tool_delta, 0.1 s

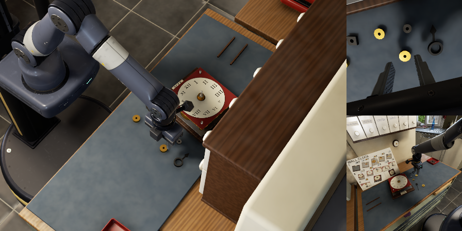R -9 1407 716, 0 100 0, 75 0 -66, 37. Base. Camera 1478, 1 87 50, 100 -1 0

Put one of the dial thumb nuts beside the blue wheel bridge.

R497500519500500489500 B500500500
